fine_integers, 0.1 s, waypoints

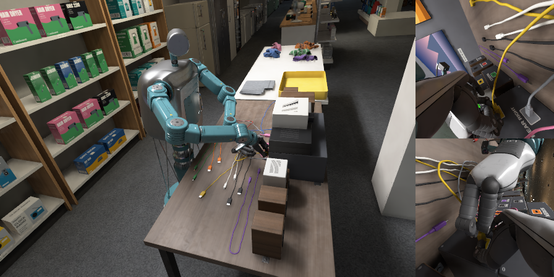R 613 -234 107, 62 -1 -78, -6 100 -6, 6, tips 20 33 107, 18 62 108, 7 45 62. L 565 -238 118, 94 -6 -34, 6 100 0, 18, tips 16 -23 106, 17 -69 107, 6 -43 74. Base. Camera 740 -1224 830, -34 78 -52, 94 33 -12
61339,-23436,10653,-932,24721,-458,598,2028,3252,10690,1836,6155,10803,662,4544,6242,56469,-23752,11770,631,19168,-384,1827,1645,-2276,10647,1708,-6863,10735,638,-4344,7439,0,0,0

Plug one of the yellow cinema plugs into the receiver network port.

61772,-23509,10607,-974,24706,-464,0,2176,6054,8696,2456,3437,8706,667,4454,6332,57801,-23709,10968,545,19196,-426,1388,1745,-2576,10647,1808,-6363,10735,639,-4345,7451,27,-46,2
